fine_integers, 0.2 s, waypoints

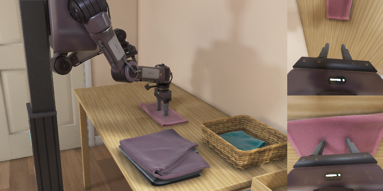R 503 13 19, 0 0 -100, 0 100 0, 71. L 425 247 210, 37 0 -93, -93 0 -37, 41. Base. Camera -202 -1309 623, 39 86 -33, 91 -41 1
50269,1275,1890,59,31391,-32,7100,42499,24683,20989,-20141,20132,-3871,4054,0,0,0

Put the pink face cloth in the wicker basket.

50244,1238,1523,51,31393,-23,6807,42478,24676,20990,-20142,20133,-3871,4054,-3,2,0
